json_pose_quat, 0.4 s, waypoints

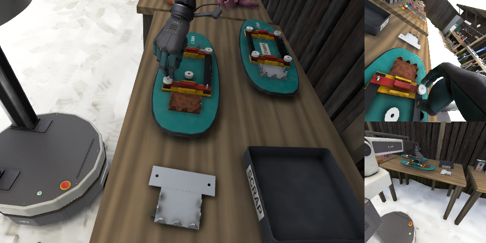R 656 -94 943, 1 0 -100, -37 -93 -1, 34, tips 15 23 122, 23 72 123, 6 72 123, -9 31 78, -18 32 70. Base. Camera 684 -661 1338, 3 68 -73, 99 7 10
{"arm": {"position": [0.656, -0.094, 0.943], "rotation": [0.002, -0.982, 0.188, -0.005], "gripper": 0.034, "thumb": [0.015, 0.023, 0.122], "index": [0.023, 0.072, 0.123], "middle": [0.006, 0.072, 0.123], "ring": [-0.009, 0.031, 0.078], "little": [-0.018, 0.032, 0.070]}, "base": [0.000, 0.000, 0.000]}

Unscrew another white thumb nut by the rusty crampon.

{"arm": {"position": [0.645, -0.106, 0.939], "rotation": [0.000, -0.916, 0.402, 0.002], "middle": [0.006, 0.073, 0.123], "ring": [-0.009, 0.031, 0.077], "little": [-0.018, 0.033, 0.071]}}
